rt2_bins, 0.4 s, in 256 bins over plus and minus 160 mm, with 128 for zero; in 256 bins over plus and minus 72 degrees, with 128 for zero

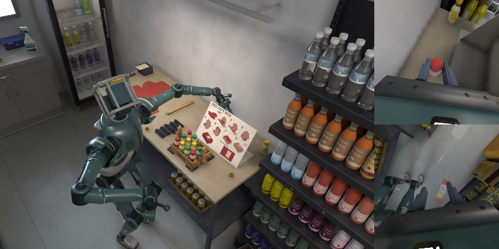R 440 -358 1023, 0 0 -100, 40 -92 0, 48. L 520 675 992, 70 -16 -70, -23 -97 0, 29. Base. Camera 900 -1005 2331, -30 70 -65, 91 42 3

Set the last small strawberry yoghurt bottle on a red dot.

0 128 128 128 128 128 128 145 121 124 191 128 128 128 194 128 128 128
